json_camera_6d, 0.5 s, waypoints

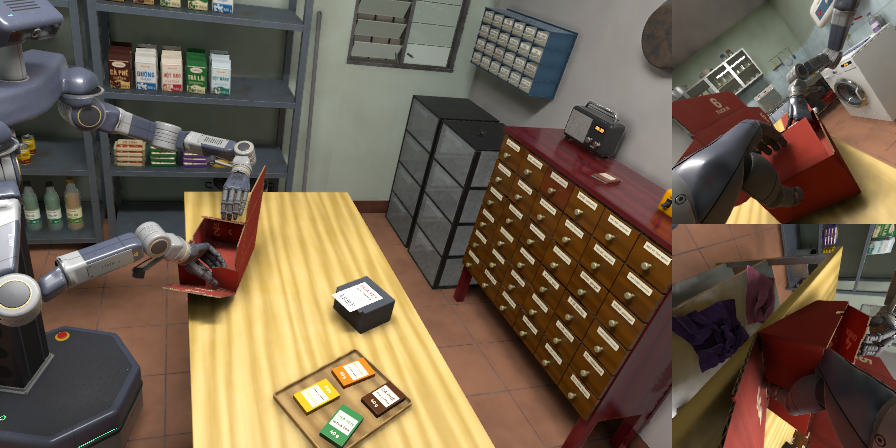R -327 151 1375, 66 68 33, -15 -32 94, 0, tips 22 40 124, 19 52 126, 4 47 122, -11 45 120, -27 49 110. L -327 -25 1523, -12 99 -3, -8 2 100, 64, tips 15 -7 125, 21 -85 125, 4 -87 125, -13 -87 122, -27 -89 109. Base. Camera 1727, 15 -85 -51
{"right": {"position": [-0.327, 0.151, 1.375], "rotation": [-0.739, 0.666, 0.108, -0.148, -0.316, 0.937], "gripper": 0.000, "thumb": [0.022, 0.040, 0.124], "index": [0.019, 0.052, 0.126], "middle": [0.004, 0.047, 0.122], "ring": [-0.011, 0.045, 0.120], "little": [-0.027, 0.049, 0.110]}, "left": {"position": [-0.327, -0.025, 1.523], "rotation": [-0.990, -0.123, -0.074, -0.076, 0.018, 0.997], "gripper": 0.064, "thumb": [0.015, -0.007, 0.125], "index": [0.021, -0.085, 0.125], "middle": [0.004, -0.087, 0.125], "ring": [-0.013, -0.087, 0.122], "little": [-0.027, -0.089, 0.109]}, "base": [0.000, 0.000, 0.000]}

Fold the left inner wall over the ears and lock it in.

{"right": {"position": [-0.327, 0.153, 1.376], "rotation": [-0.732, 0.672, 0.112, -0.146, -0.315, 0.938], "gripper": 0.000, "thumb": [0.020, 0.062, 0.114], "index": [0.019, 0.036, 0.119], "middle": [0.005, 0.040, 0.118], "ring": [-0.011, 0.045, 0.120], "little": [-0.027, 0.050, 0.109]}, "left": {"position": [-0.328, -0.019, 1.523], "rotation": [-0.990, -0.124, -0.073, -0.072, -0.010, 0.997], "gripper": 0.065, "thumb": [0.015, -0.007, 0.125], "index": [0.021, -0.087, 0.125], "middle": [0.004, -0.087, 0.125], "ring": [-0.013, -0.087, 0.122], "little": [-0.027, -0.089, 0.109]}, "base": [0.000, 0.000, 0.000]}
